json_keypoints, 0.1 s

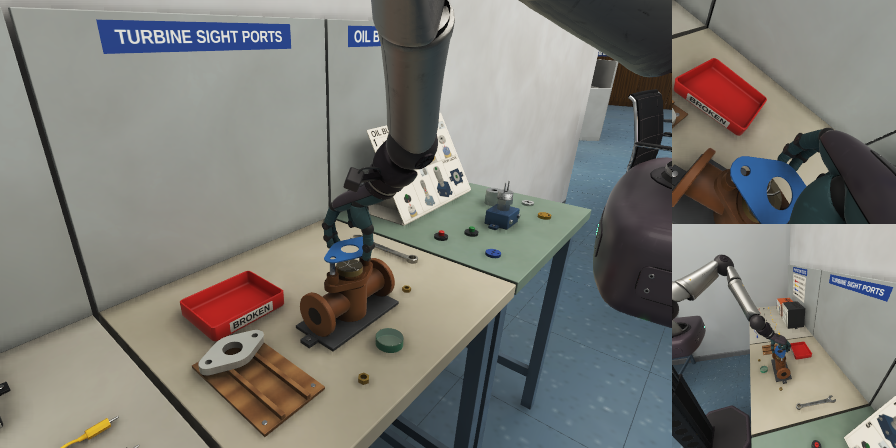R 540 -5 156, 0 0 -100, 100 -8 0, 66, tips 15 7 124, 24 87 125, 6 88 125, -10 42 56, -22 42 51. Base. Camera 121 543 505, 58 -71 -40, -78 -63 -1
{"arm": {"points": [540.3, -4.8, 275.7, 497.3, -1.4, 155.8, 583.1, -8.7, 155.7], "thumb": [15.2, 6.7, 124.4], "index": [24.3, 87.5, 125.3], "middle": [6.4, 88.0, 124.9], "ring": [-9.6, 41.9, 56.4], "little": [-21.8, 41.5, 51.4]}, "base": [0.0, 0.0, 0.000]}

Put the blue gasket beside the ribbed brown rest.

{"arm": {"points": [539.2, 8.5, 291.0, 503.2, 11.2, 171.1, 574.5, 5.2, 171.0], "thumb": [15.5, 20.8, 123.4], "index": [22.9, 80.2, 125.3], "middle": [5.4, 81.1, 124.9], "ring": [-10.6, 42.9, 55.4], "little": [-21.6, 41.7, 51.2]}, "base": [0.1, 0.0, 0.000]}
